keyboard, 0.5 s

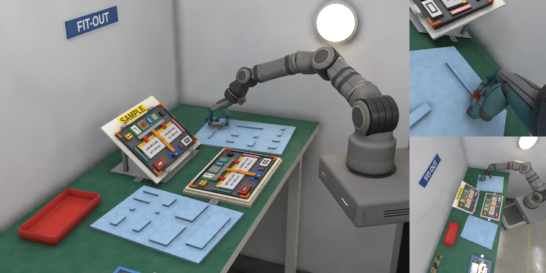R 27 749 1752, -1 100 -5, -98 0 19, 9, tips 14 23 90, 15 54 91, 5 36 62. Base. Camera 764, -1 41 91, 100 3 0

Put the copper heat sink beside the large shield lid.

> a1 r21 s15 q3 x9 thumb 1 4 -1 index 1 -3 0 middle 0 0 -4
